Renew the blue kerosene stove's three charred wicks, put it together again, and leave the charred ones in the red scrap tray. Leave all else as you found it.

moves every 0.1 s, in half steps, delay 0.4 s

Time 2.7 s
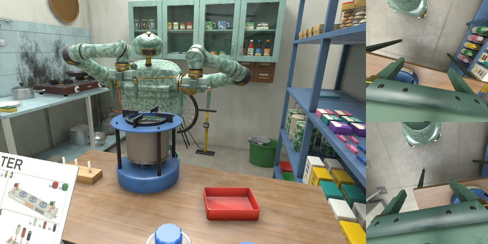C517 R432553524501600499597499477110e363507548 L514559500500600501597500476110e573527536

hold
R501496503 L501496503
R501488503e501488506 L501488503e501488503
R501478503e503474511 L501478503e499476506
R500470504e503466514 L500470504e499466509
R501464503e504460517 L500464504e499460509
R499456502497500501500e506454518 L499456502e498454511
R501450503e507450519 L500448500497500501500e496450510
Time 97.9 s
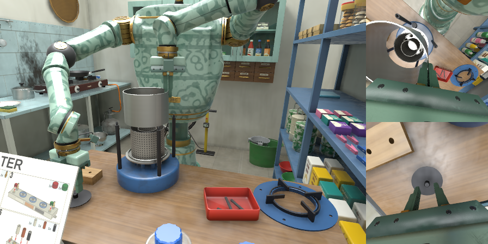C517 R419602404501600499592499461035e395505459 L488539444502600500599499512001e555458428

R500512500e509510501 L502546501e495536497
R501512503 L502536501e498532499
L500518500e500518500
hold
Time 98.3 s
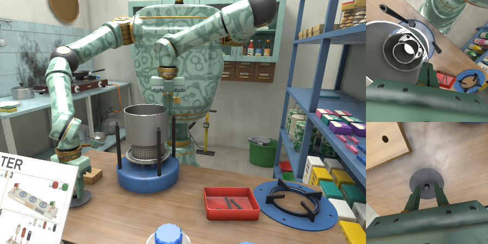C517 R419607404501600499592499461035e397508459 L488554444501600500599499512001e553470426

hold
hold
L502514501499498502500
L501530503
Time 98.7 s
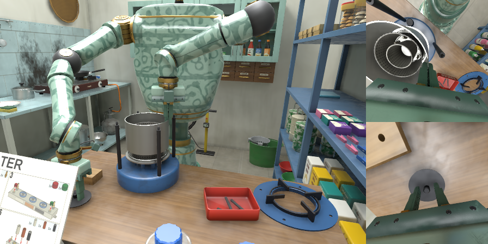C517 R419609404500600499592499461035e399510459 L488561443501600500599499512002e552476426

L501530503499500502500
L502522501
L500510500
L499502502
hold
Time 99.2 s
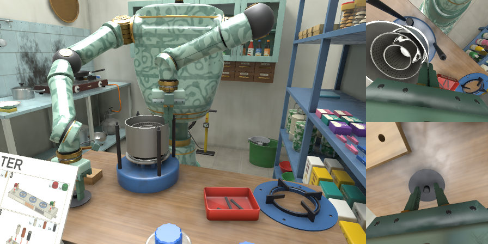C517 R419609404500600499592499461035e399510459 L489564444501600499599499513001e552478426

R500500500
hold
R502498501500500500472 L502498501500500500510
L502498501500500500507
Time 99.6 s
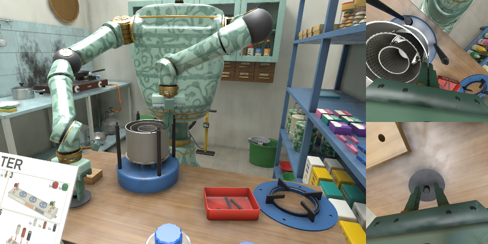C517 R419609404500600499592499461035e399510459 L489568444500600499599500512002e552481426

hold
R500500500 L500500500
hold
hold
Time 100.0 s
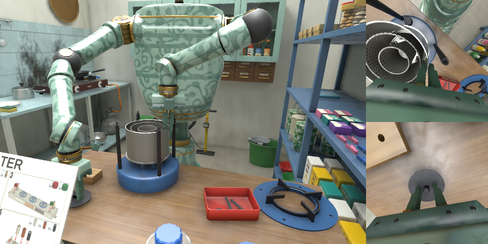C517 R419609404500600499592499461016e399510459 L489568444501600499599499512011e551481426

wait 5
R499486502 L500472500
R499468502 L500444500
R502448501 L506430501
R507432504 L517430499
R511416509501500498500 L541454490
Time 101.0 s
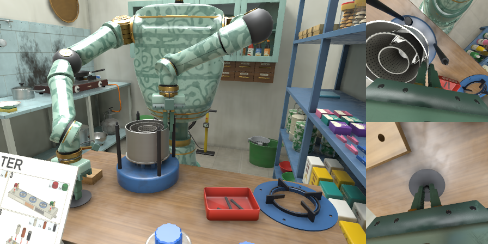C517 R419609404501600499592499461014e399510459 L489568444500600499599500512007e552481426

R516406512 L567486482
R521402515 L585512477498500499500
R526400518 L593528475
R531402522 L595534476
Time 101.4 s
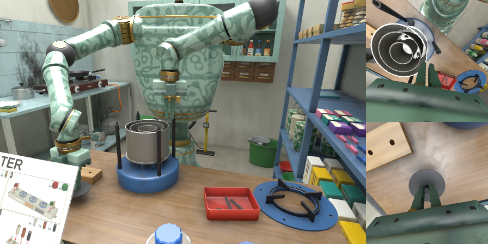C517 R419598405500600499592499461014e394502459 L490554443500600499599500512007e555470426

R533402523 L595534476e600530528
R535402524 L596534474
R538406526 L597534473498500499500
R542418531 L596532474
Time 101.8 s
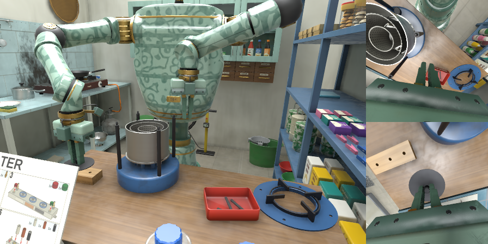C517 R424577408501600498592499461014e386488461 L508555438500600498599500512007e573470428

R552436537 L595534476
R568460546 L594534473498498499500
R580480556 L595534471
R585490560 L597534473
